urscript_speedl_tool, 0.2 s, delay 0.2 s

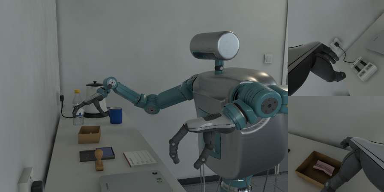R -281 348 1419, 5 88 -47, -100 0 -10, 96, tips 15 -34 109, 21 127 109, 4 128 109. L 103 263 640, -34 94 -2, 94 34 6, 40, tips 15 -19 125, 21 -74 125, 4 -74 125. Camera 454, 0 16 99, 100 0 0

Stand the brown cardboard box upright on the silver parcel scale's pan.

speedl(in_tool([-0.001, 0.002, 0.074, -0.02, 0.00, 0.04]), a=5) # right
rq_move(0) # right
set_thumb([-0.001, -0.008, -0.007]) # right
set_index([0.000, 0.012, -0.007]) # right
set_middle([-0.001, 0.013, -0.015]) # right
speedl(in_tool([0.000, 0.000, 0.000, 0.00, 0.00, 0.00]), a=5) # left
rq_move(149) # left
set_thumb([0.000, 0.000, 0.000]) # left
set_index([0.000, 0.000, 0.000]) # left
set_middle([0.000, 0.000, 0.000]) # left
